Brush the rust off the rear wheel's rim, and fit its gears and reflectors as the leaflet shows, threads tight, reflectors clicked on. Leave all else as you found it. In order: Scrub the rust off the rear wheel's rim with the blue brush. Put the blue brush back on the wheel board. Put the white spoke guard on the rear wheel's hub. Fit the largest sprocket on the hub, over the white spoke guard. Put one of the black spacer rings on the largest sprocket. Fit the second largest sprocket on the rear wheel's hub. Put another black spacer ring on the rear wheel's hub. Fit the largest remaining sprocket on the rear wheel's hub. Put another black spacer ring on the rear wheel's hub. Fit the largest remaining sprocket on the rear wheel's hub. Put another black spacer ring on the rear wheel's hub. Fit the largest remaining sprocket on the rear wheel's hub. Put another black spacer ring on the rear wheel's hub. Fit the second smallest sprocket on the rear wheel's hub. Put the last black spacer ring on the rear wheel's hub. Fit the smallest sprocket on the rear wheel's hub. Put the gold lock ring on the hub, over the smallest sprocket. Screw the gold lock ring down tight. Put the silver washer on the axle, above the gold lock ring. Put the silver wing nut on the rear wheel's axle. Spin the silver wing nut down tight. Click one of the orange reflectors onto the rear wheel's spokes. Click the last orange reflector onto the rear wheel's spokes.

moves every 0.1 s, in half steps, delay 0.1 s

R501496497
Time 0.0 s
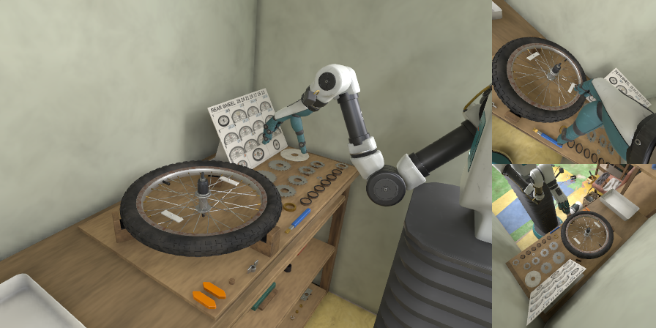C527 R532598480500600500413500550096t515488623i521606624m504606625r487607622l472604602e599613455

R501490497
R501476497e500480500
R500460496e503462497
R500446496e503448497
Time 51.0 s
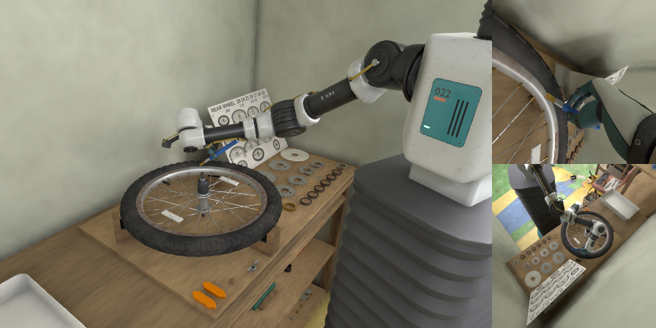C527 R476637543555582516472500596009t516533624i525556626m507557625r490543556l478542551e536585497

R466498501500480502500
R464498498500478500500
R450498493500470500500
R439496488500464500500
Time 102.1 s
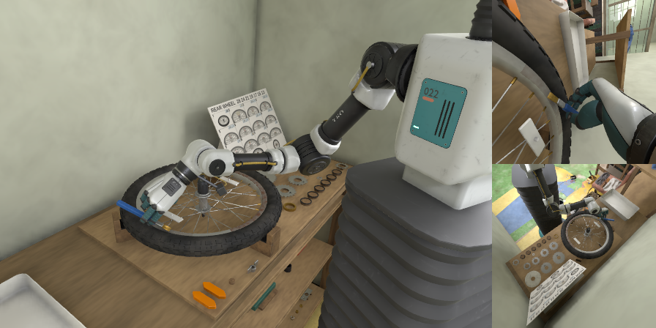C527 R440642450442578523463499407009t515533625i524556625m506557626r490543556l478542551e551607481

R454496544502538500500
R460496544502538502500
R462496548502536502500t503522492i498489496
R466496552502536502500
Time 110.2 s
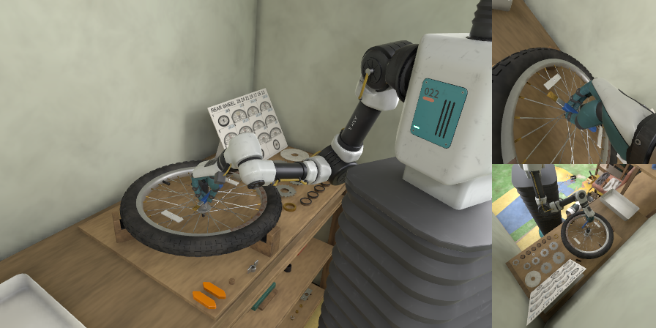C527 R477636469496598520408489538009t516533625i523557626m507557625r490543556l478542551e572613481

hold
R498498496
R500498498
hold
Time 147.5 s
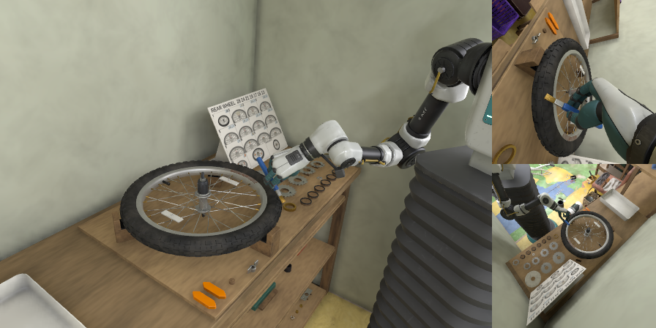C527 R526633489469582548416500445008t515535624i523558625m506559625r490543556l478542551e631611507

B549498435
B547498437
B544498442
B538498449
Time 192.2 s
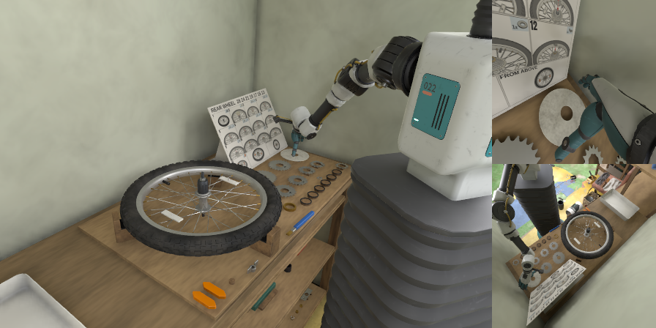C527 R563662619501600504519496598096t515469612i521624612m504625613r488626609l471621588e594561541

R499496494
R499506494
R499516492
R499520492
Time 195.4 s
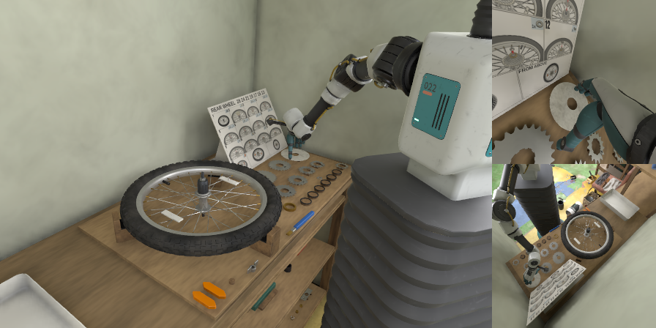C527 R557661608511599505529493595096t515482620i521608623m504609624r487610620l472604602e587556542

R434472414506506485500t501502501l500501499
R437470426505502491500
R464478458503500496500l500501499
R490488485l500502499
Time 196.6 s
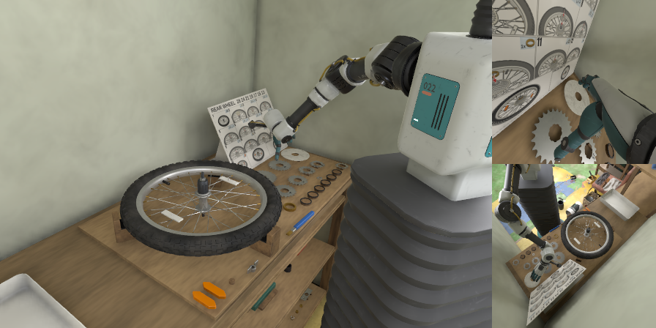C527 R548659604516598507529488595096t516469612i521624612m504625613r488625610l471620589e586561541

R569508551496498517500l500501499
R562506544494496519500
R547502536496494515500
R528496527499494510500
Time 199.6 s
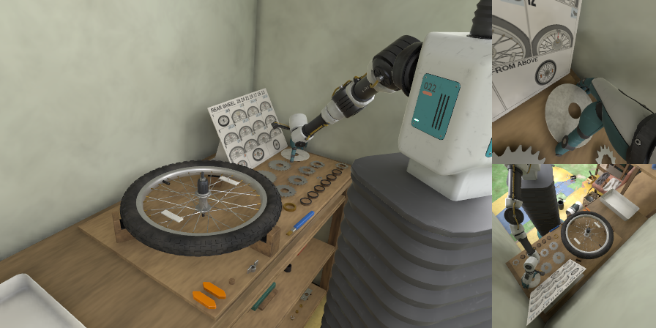C527 R564670620501600503526496596096t515473616i521616619m504615621r488613618l472608600e591578533

Rt500506502i500495502m500495502l500499501
hold
Rt499504502
R501494494
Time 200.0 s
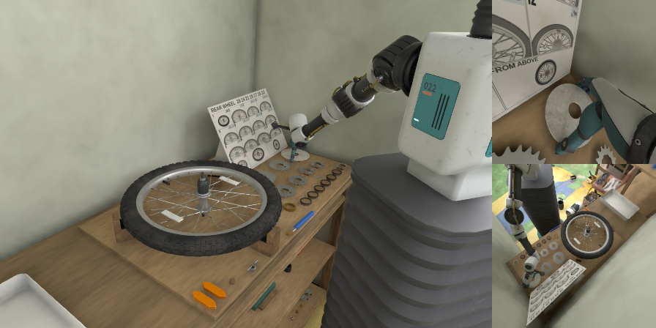C527 R564670620501600504526496596096t516477617i521616618m504615621r488614618l472605602e591578533

Rt497501500i500494503r500498501
R501494496
R501488496
R501480496
R502470498
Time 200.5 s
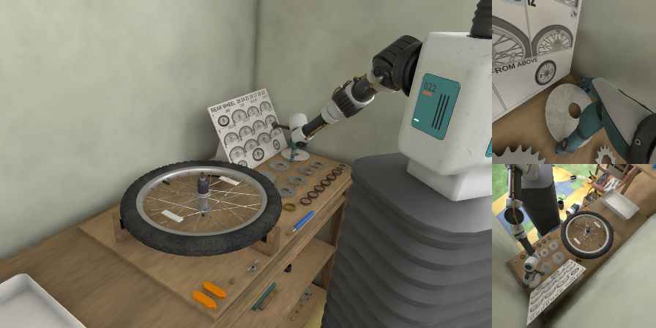C527 R564670620501600503526496596096t515476616i521616619m504615621r488614618l472605601e592576534

R499464496
R501460492
R499462492t499502501i500496502r500497501
R499474494
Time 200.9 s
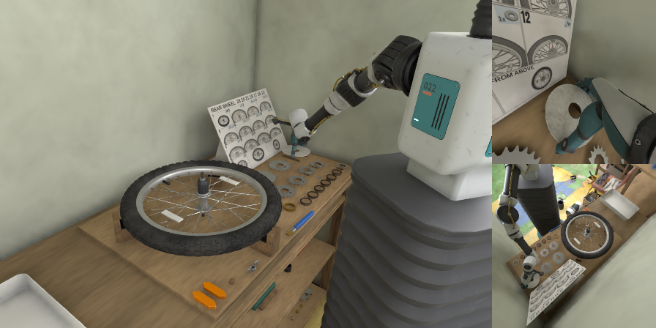C527 R564664620501600504526496596096t515476616i521616619m504615621r488614618l472605601e594565539

R499486494
hold
hold
hold
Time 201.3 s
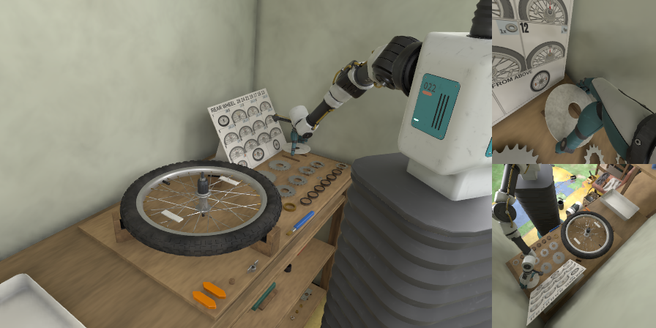C527 R564662620501600503526496596096t516477617i521616619m504615621r488614618l472605601e593563540

hold
R501492494t497502500m500494502
hold
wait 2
R485490480500504502500
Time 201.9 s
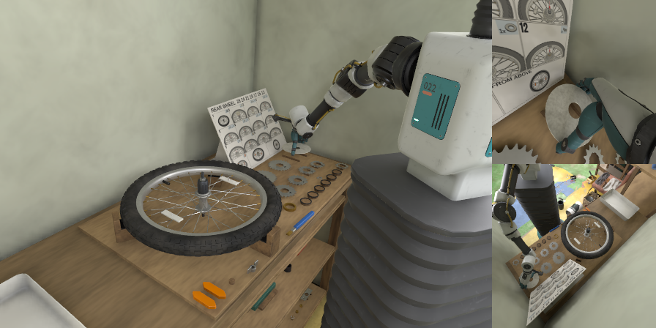C527 R564662620501600503526496596096t515477617i521616619m504615622r488614618l472605601e593563540

R465488464503510504500
R442486447504516503500
R430486433504518503500
R427484421504514501500
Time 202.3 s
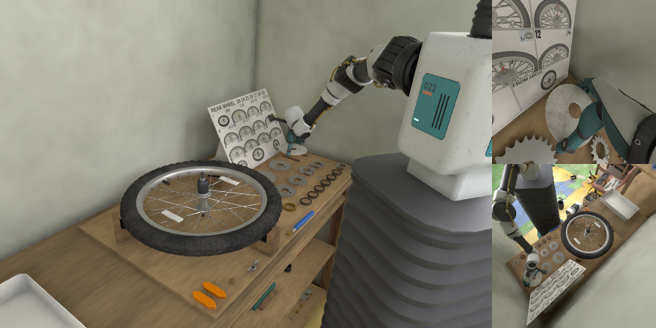C527 R555661613499600505535495594096t515477617i521616619m504615622r488614618l472605601e588558542

R428484417504508499500
R430480417504504497500
R430478415504500497500
R434474416504494497500
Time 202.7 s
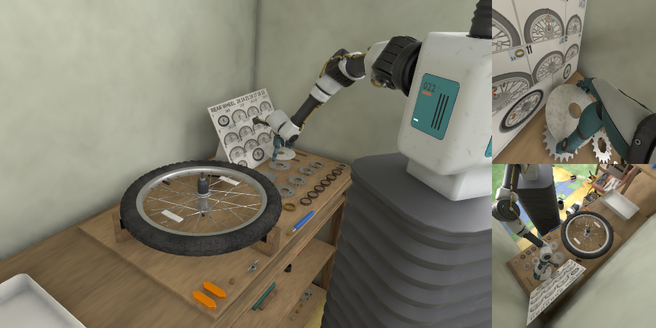C527 R540659596500600509540492591096t515477617i521616619m504615622r488614618l472605601e581554542

R432468418504492497500
R433464420503488496500
R433460420504486497500
R435456422504484497500
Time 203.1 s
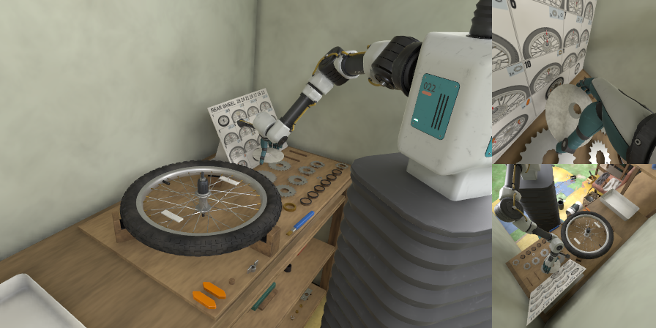C527 R526653579502599512533488594096t515477617i521616619m504615622r488614618l472605601e577555541

R436452426502484498500
R438450428502482498500
R436448428502480500500
R440448427500482500500
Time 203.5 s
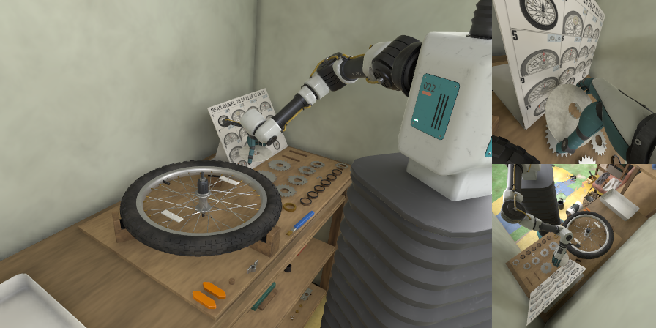C527 R512644564501599515521485597096t515477617i521616619m504615622r488614618l472605601e577561539

R441446425500480500500
R443448425500478500500
R445450423498478498500
R447454418496476499500
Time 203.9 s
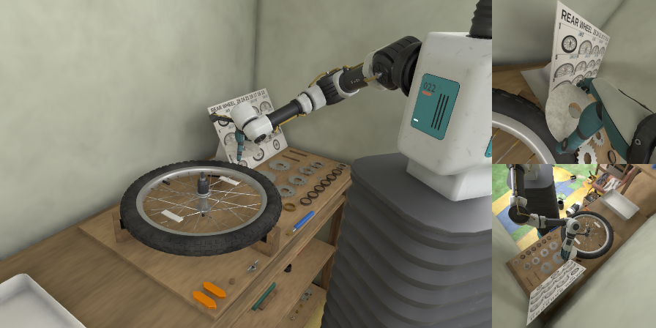C527 R499633549499599515507485599096t515477617i521616619m504615622r488614618l472605601e576576532

R448458414494474501500
R449464410494472501500
R453470409494472499500
R455478405494470499500
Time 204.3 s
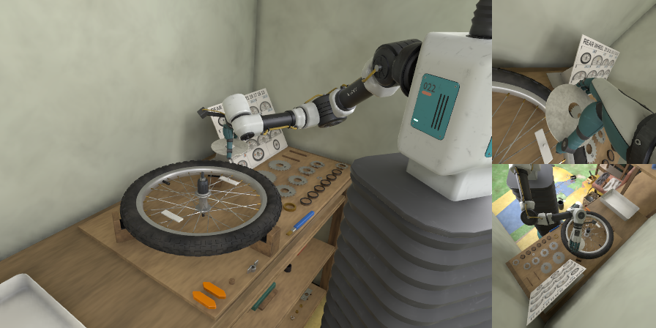C527 R488625531498599510488490599096t515477617i521616619m504615622r488614618l472605601e570592518

R457484403494468499500
R458492401496466501500
R460498400496464501500
R464504400496464501500
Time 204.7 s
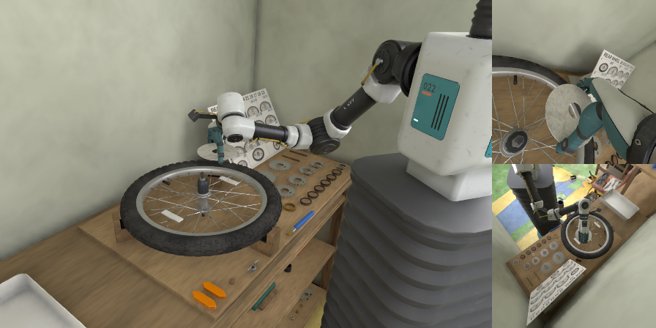C527 R479622510497600506464493593096t515477617i521616619m504615622r488614618l472605601e563604498

R469510403498466500500
R478522424498474502500
R487532449498482502500
R495538476
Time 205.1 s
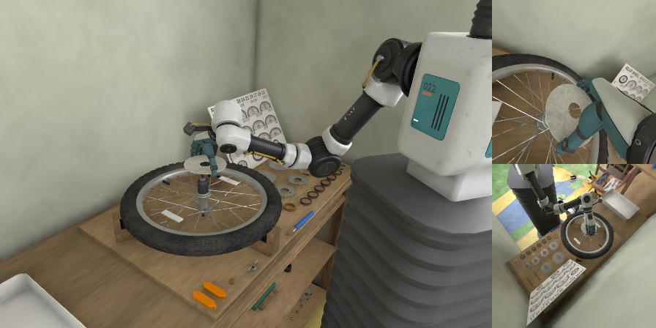C527 R473626492495600503445495583096t515477617i521616619m504615622r488614618l472605601e562610482

R499538492
R502522500
hold
hold
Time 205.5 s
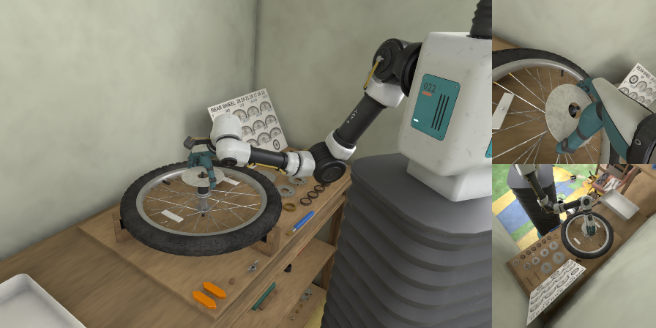C527 R472633491495600503443495582096t515477617i521616619m504615622r488614618l472605601e564611481

R502496498
hold
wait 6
R502500502
hold
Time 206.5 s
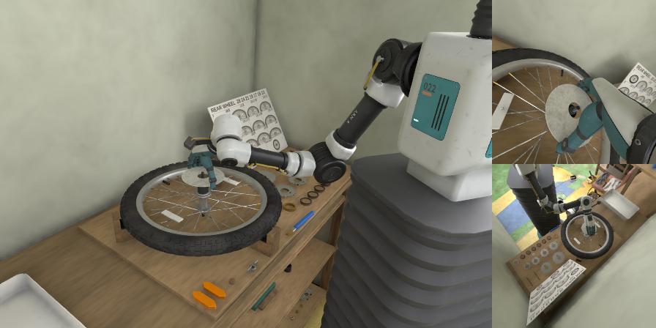C527 R472633491495600503443495582096t515477617i521616619m504615622r488614618l472605601e564611481

Rt499502501i499496502m501494501r501497501
hold
hold
hold
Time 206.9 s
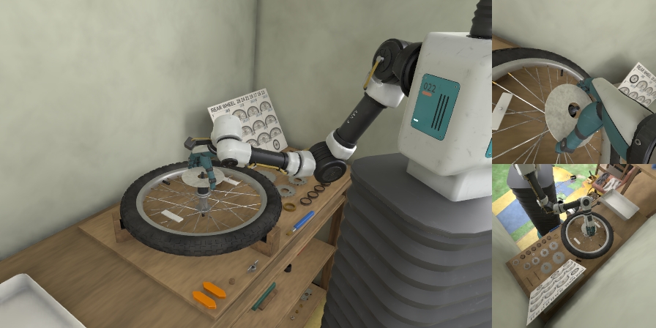C527 R472633491495600503443495582096t516477617i521617619m504615621r488614618l472605601e565611482

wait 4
Rt497502500i500495502
R500502500
R496510501
R496514503500498502500
R498512500
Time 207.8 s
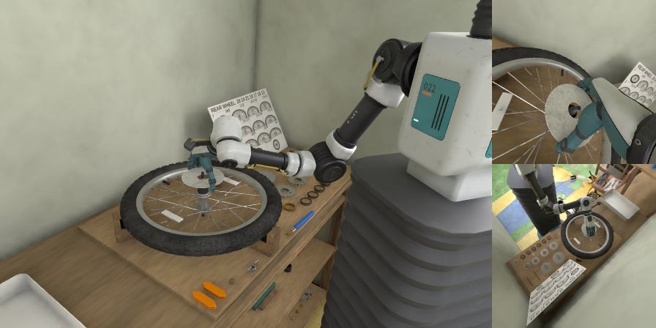C527 R472635491495600503443495582096t515477617i521616619m504615621r488614618l472605601e565612482

R502510500
R502510498
R502510498
R502514498
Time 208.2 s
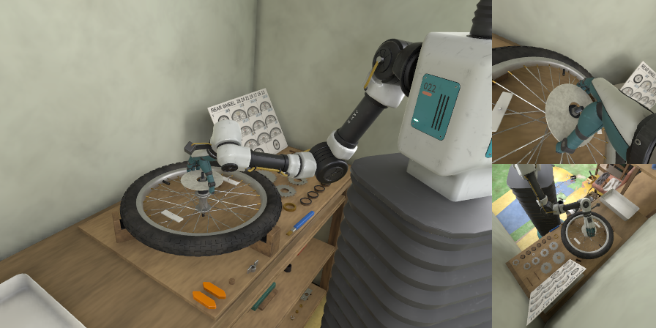C527 R471637492494600503443494582096t515477617i521617618m504616621r488615618l472605601e566612482

R502522498
R502528500
R502530500
R504538499
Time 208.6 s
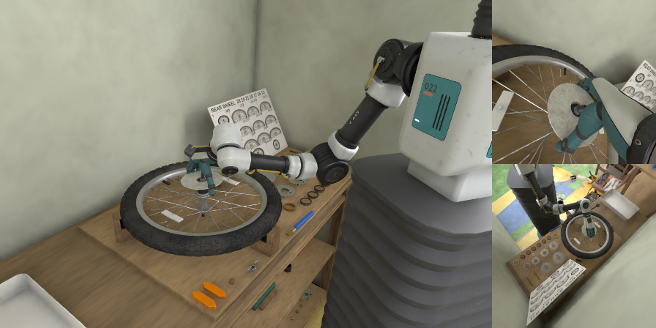C527 R471639491493600503443494582096t515478617i521619617m504616621r488616617l472605601e566612481

R502540500t499500500i500491504m499495501r499496501
hold
hold
Rt499501500r500497501l500499501
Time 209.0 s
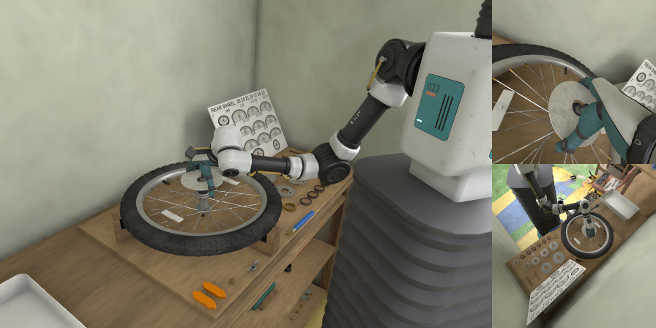C527 R471640491493600503443494582096t516477617i521622615m504614621r487617616l472606601e566612481

hold
Rt499500500i500494503m500498500r500499501
Rt499500500i500499500m500500501r500500501l501500500
Rt499497499i500502499m500502499r500502499l501501499
Rt497496498i500503498m500504498r500503497l500503498
Rt497492495i500505495m500505494r501504495l500509492
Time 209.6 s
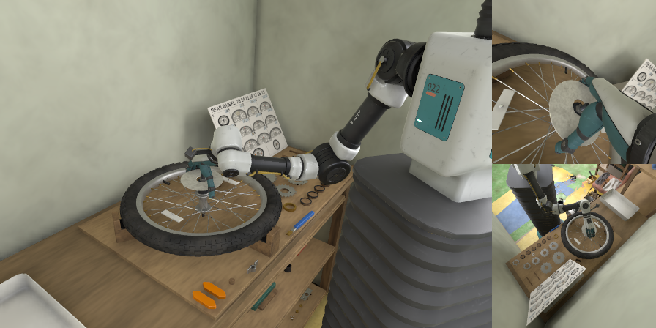C527 R471640491493600502443494582096t517475615i520626613m504617620r487620615l472608600e566612481

Rt497492494i501502497m500507493r501504496l499514486
R503524504t499494494i501496500m500508492r501505495l500512488
Rt499498496i501492504m500504497r501504496l499509490
R502506502i500490506l500505493
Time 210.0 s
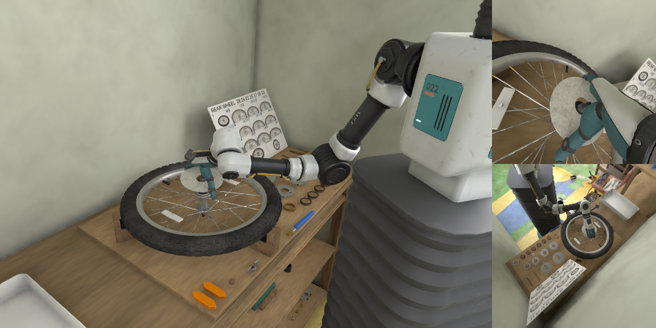C527 R471642491494600502443494582096t515465608i522632606m504626612r488626609l471621588e567612481

R502484502t500508506i499495504m500498501r500500499l501497503
R500456500t500511508i499497502l502495506
R500426498t500508507i499498502
R501418496t500504503i500499501r500501500l499502498
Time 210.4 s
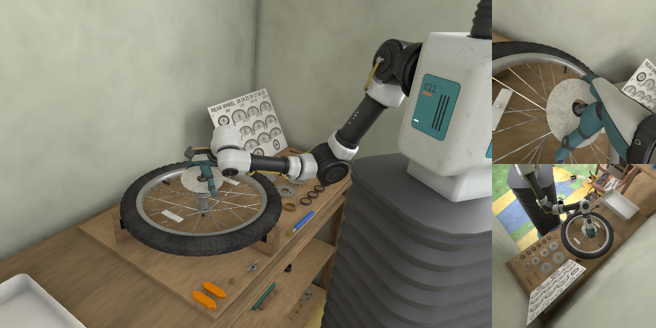C527 R471636492494600503443495582096t515471612i521626609m504624612r488627607l471619591e565611482

R503432496t500502502i500498501
R502456498t500503502i500498501m500499501
R502480500t500496498i500499502m500501501r500497502
Rt500501500i500498501m500500501
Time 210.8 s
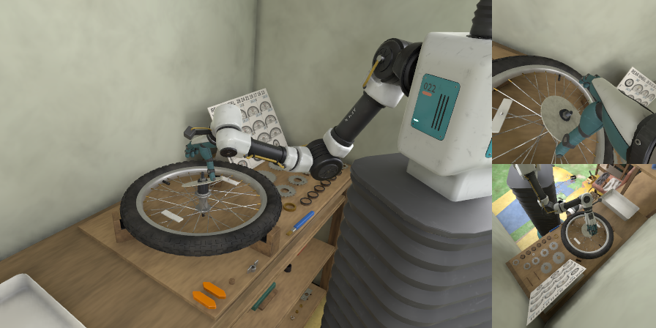C527 R471625492494600503443494582096t515474615i521625611m504624613r488628607l470621588e562610483

Rt500495497i500500501m500501500
hold
Ri500501500
hold
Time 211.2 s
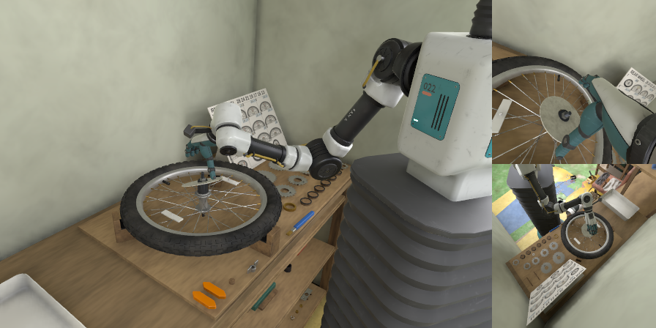C527 R472625492494600503443494582096t515470612i521625612m504625613r488625609l470621588e562610483

hold
Ri500499501
Rt500504503i501495504m501497502r499491504l500499501
Rt501509507i502489509m502491507r499456507l501479514
Rt500515510i503486510m502486510r501424483l505439513
Rt500515508i502486508m502486509r503429460l508423484
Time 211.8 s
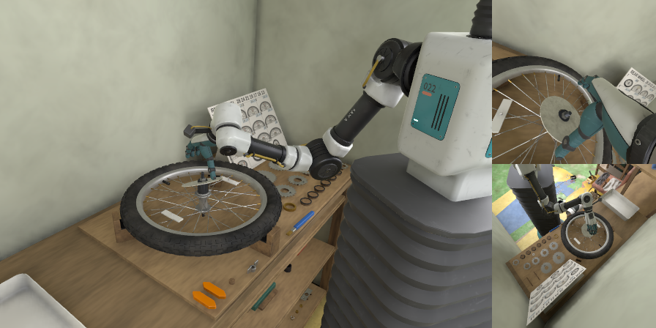C527 R471625492494600503443494582096t515475616i522618618m505620617r487597616l471609598e562610483

Rt501510505m501489506r503460453l507443458
Rt500505502i500495502l503477461
Rl500497481
Rr500501497l500500495
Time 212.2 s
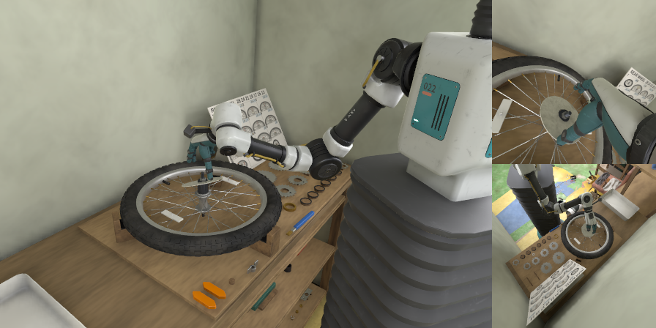C527 R472625492494600503443494582096t515487623i524606624m506607625r490540568l478539564e562610483

R498496502497502496500t500505501i500495501m500495500r500501498l501500497
R495494511491504491500
R493498521482508486500t500504501
R490506530475510481500m500498500
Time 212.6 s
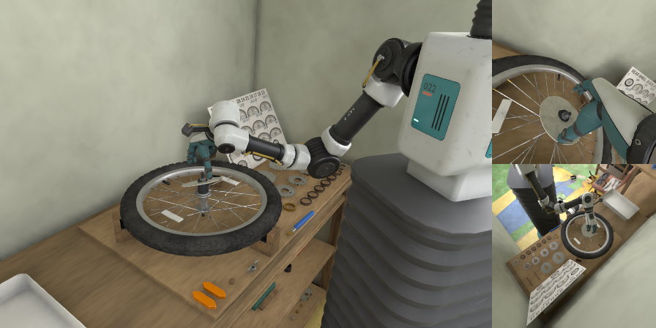C527 R471625493499600498444501583095t515492624i524601625m506602625r490541566l479539560e558607487

R490512528475508481500
R493520521480506485500
R498526512487504490500
R501528504
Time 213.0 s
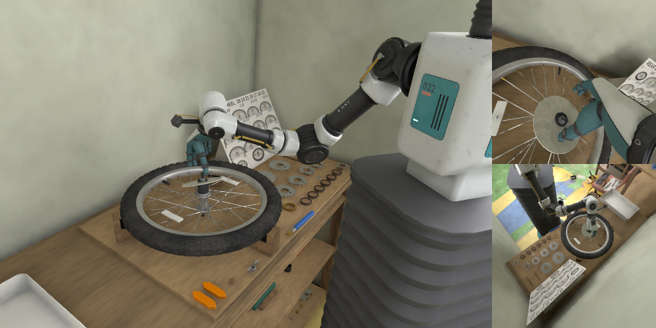C527 R469629498510598482451521584094t515492624i524601625m506601625r490541566l479539560e553601494

R503524496
R507518491
R507508491
R507502491
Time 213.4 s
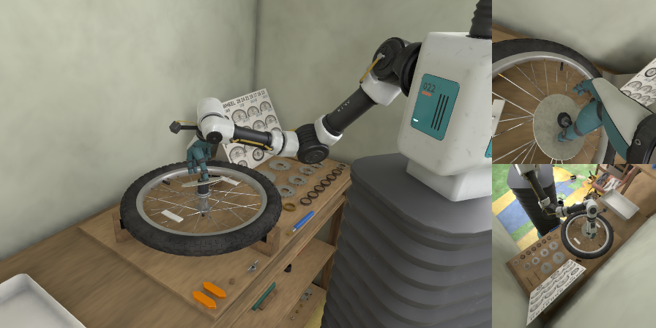C527 R470634497511597480451523584094t515493624i524601625m506601625r490541566l479539560e555603493

R505498491
R505496491
hold
R503496496
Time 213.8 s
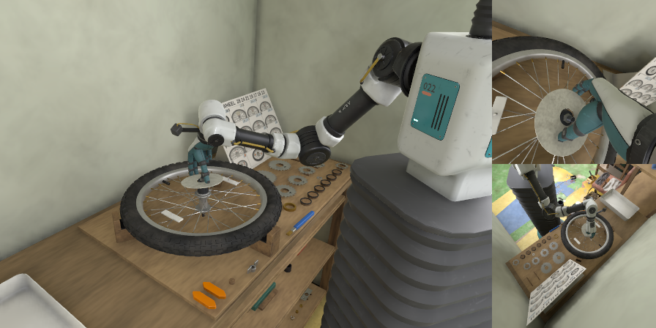C527 R470634496511597480451523584094t515493624i524601625m506601625r490541566l479539560e555604492

hold
hold
hold
R498494502504502501500t500501500i500498500m500499500
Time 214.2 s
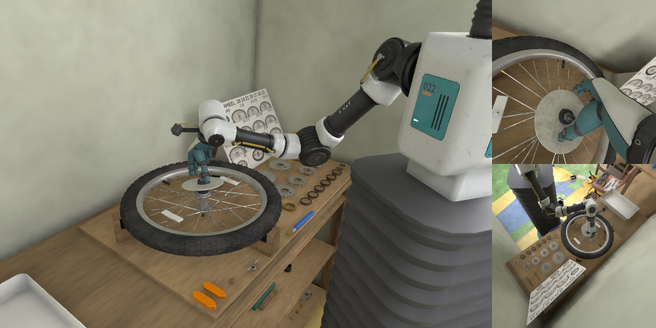C527 R471634496511597480451523584094t515493624i524601625m506601625r490541566l479539560e555604492

R497490506509502505500
R499486504517500510500t500501500i500499500
R504484497522498513500t500506500i500494500m500494500
R507484489522500513500t500512500i500487500m500488500
